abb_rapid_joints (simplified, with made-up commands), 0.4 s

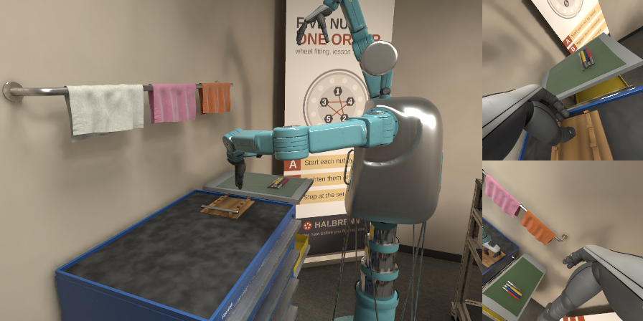R joints 162 7 -87 47 -70 115 -135, 337 -78 1595, 0 0 -100, 100 0 0, 96, tips 15 -12 123, 21 106 124, 4 106 125. L joints 90 56 -94 90 108 -52 -35, 517 242 1044, -1 0 -100, -47 88 1, 22, tips 15 -28 124, 21 -65 125, 4 -65 126. Torso joints 390. Base. Camera -27 1288 1439, 44 -86 -24, -89 -46 -1
T_ROB_R: MoveAbsJ [162.3,7.3,-87.3,47.2,-70.1,115.3,-134.7], v10, fine, tool0;
T_ROB_R: g_MoveTo 96.0;
T_ROB_R: Set_thumb [15.0,-12.0,123.1];
T_ROB_R: Set_index [21.2,105.6,124.3];
T_ROB_R: Set_middle [4.0,106.3,125.3];
T_ROB_L: MoveAbsJ [90.0,55.5,-93.7,89.8,108.4,-51.6,-35.4], v10, fine, tool0;
T_ROB_L: g_MoveTo 21.7;
T_ROB_L: Set_thumb [15.4,-28.3,124.3];
T_ROB_L: Set_index [20.9,-64.7,125.5];
T_ROB_L: Set_middle [4.2,-65.3,125.7];
Set_torso [389.9];
Set_base [0.0,0.0,0.0];

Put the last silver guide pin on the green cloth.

T_ROB_R: MoveAbsJ [162.3,7.2,-87.4,47.1,-70.1,115.3,-134.8], v10, fine, tool0;
T_ROB_L: MoveAbsJ [87.6,52.1,-89.6,66.2,123.0,-70.4,-71.9], v300, fine, tool0;
T_ROB_L: g_MoveTo 21.2;
T_ROB_L: Set_thumb [15.6,-28.5,124.5];
T_ROB_L: Set_index [20.9,-64.6,125.5];
T_ROB_L: Set_middle [4.2,-65.2,125.7];
Set_base [-0.1,0.2,0.0];
